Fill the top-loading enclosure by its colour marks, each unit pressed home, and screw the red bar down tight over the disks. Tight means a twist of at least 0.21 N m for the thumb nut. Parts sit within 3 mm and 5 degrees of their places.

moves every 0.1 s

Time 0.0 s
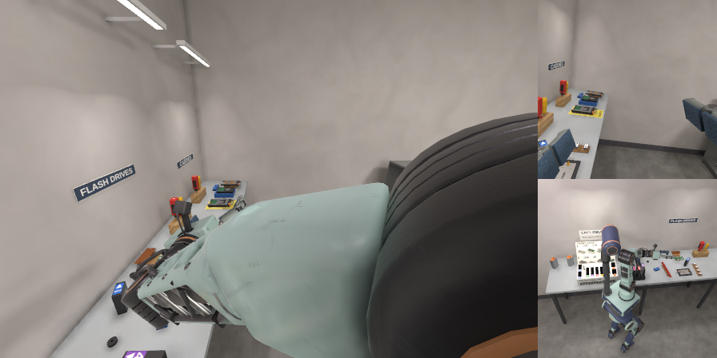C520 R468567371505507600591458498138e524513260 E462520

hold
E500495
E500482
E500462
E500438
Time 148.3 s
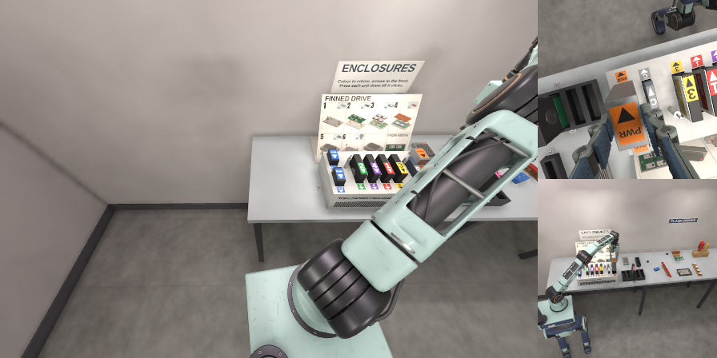C553 R656606363499600491400499499039e593540308 E491553

R500520500
R499509500
hold
hold
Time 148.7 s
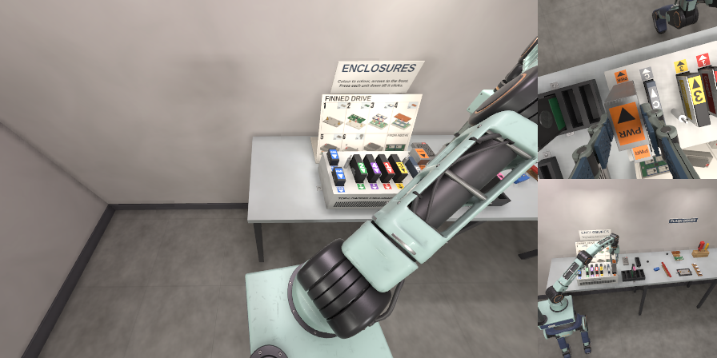C553 R656610363500600492400500499039e593540308 E491553

hold
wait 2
R500503501
R500508502500500499500
R500510502
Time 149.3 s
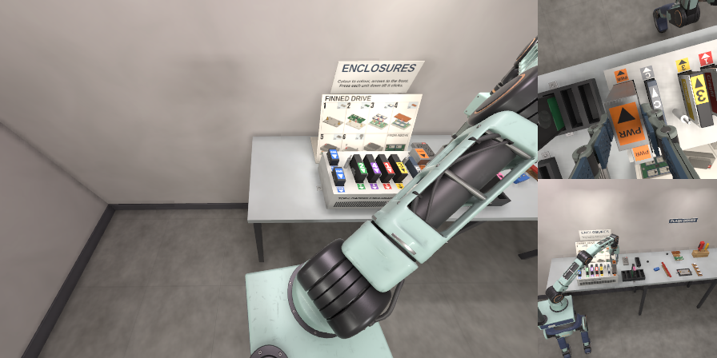C553 R656613364500600492400500499039e593540308 E491553

R500507503
R500506504
R500507503
R500508499502500500500
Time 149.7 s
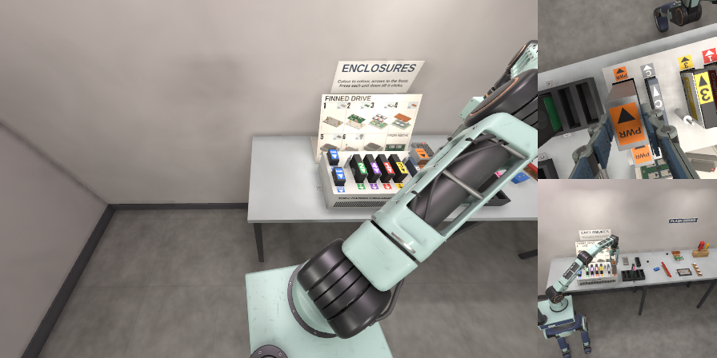C553 R656617365500600491400500499039e594542309 E491553

R499510495505500500500
R499513492507500500500
R499517492506500500500
R500521496503500500500
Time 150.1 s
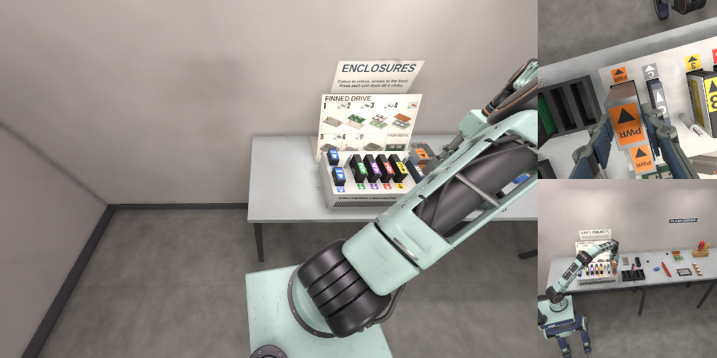C553 R656624362501600501400501499039e594536303 E491553

R500523499
R500525500
R499524500
R499519500
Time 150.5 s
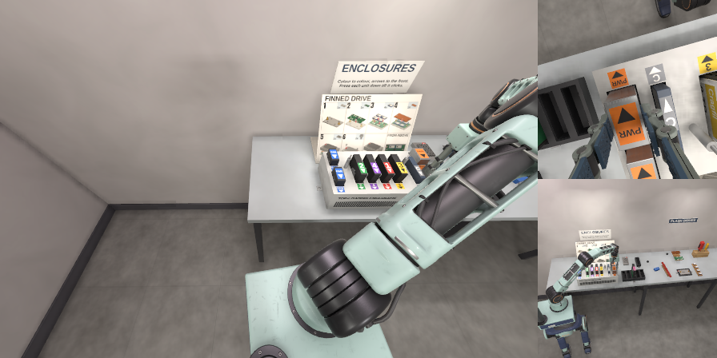C553 R656635362501600500400501499039e595539303 E491553

R499516500
R500512500
R500511500
R500514501
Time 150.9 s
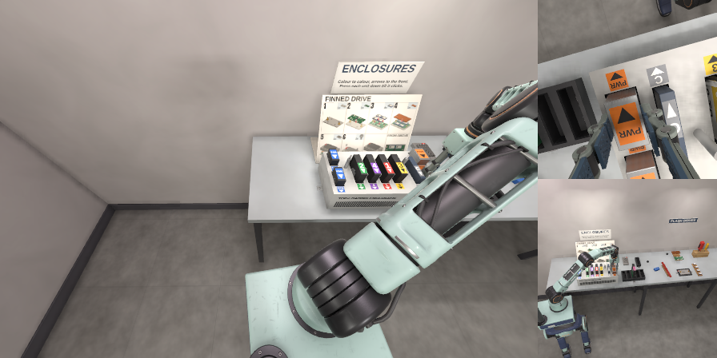C552 R657638362501600501400501499039e597540304 E491553

R500517501
R500518501
R499516501
R499508501
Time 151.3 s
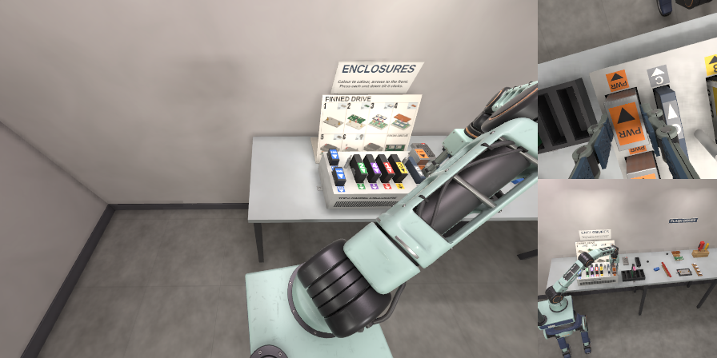C552 R657638362501600501400501499039e597540304 E491553

R499501501
R499499501
hold
hold
R499500501500500500510
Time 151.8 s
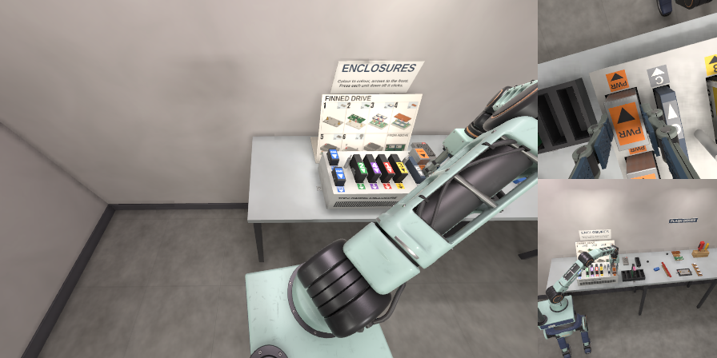C553 R657638362501600501400501499039e596539303 E491553

hold
hold
hold
R500495500
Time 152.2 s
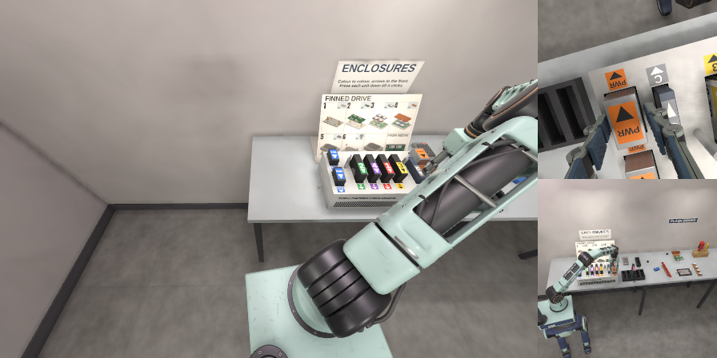C553 R656638362501600501400501499049e596539303 E491553

R500486500
R500477500
R501471500
R501467500
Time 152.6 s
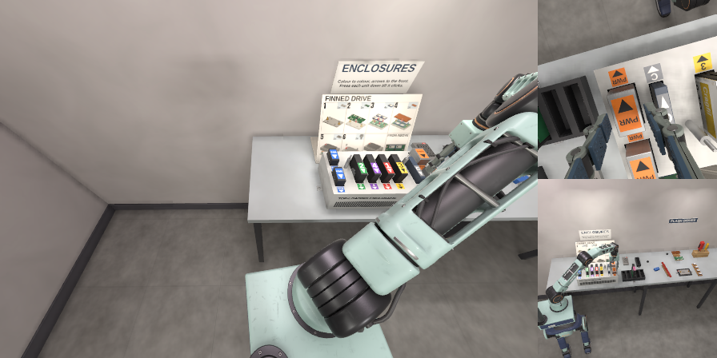C553 R657629362501600501400501499049e594537303 E491553

R500466500
R500469500
R500479500
R500487500
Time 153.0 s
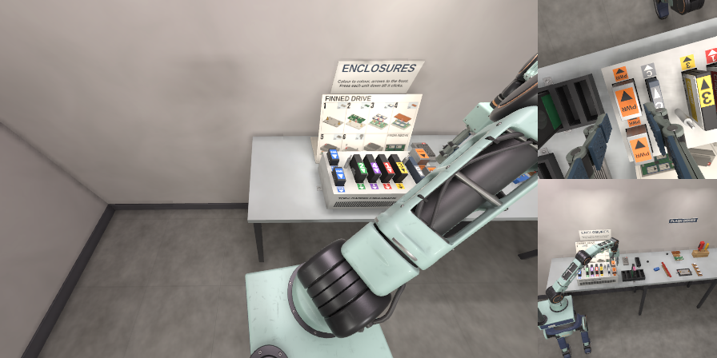C553 R657616362501600501400501499049e592534302 E491553

R500495500
hold
hold
hold
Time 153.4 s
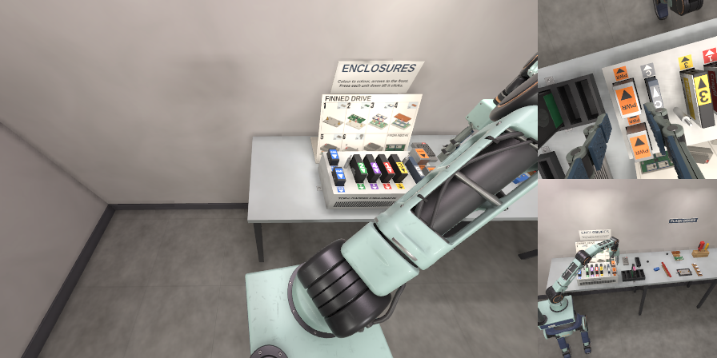C553 R656615362501600501400501499049e592534302 E491553

hold
B500498500
B499496500
B499493500
B499491500
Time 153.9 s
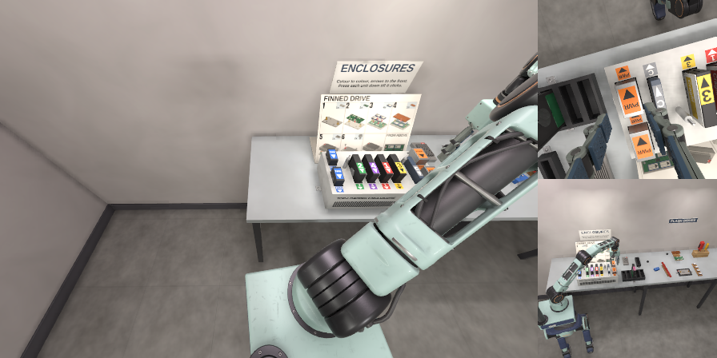C553 R657615362501600501400501499049e592534302 E491553

B498489500
B498487500
B498485500
B497483500
